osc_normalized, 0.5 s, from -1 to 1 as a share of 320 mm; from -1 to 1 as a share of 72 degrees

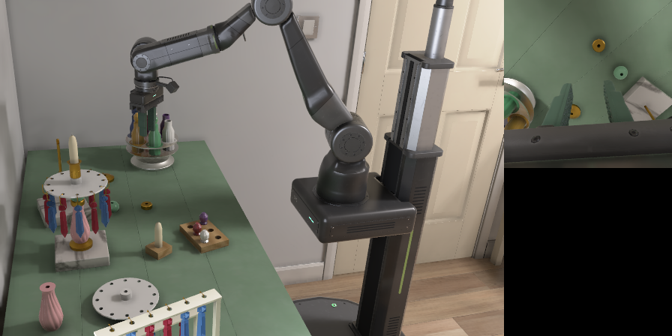R 599 -204 243, 0 -1 -100, 61 79 0, 37. Base. Camera 785 1353 867, -28 -86 -43, -96 29 6

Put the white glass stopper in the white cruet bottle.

[-0.145, 0.394, -0.109, 0.003, -0.001, -0.030, 0.33, 0.000, 0.000, 0.000]
